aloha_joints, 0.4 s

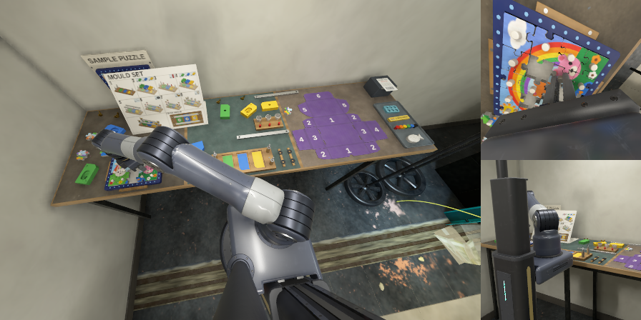R joints -59 77 31 -1 72 110, 415 562 33, 0 -1 -100, -77 -63 1, 10. Torso joints 524. Base. Camera 25 146 732, 46 -7 -88, -15 -99 0
[-1.027, 1.336, 0.546, -0.018, 1.260, 1.919, 0.09, 0.524, 0.000, 0.000, 0.000]

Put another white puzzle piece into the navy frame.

[-1.025, 1.327, 0.565, -0.018, 1.250, 1.917, 0.06, 0.524, 0.000, 0.000, 0.000]
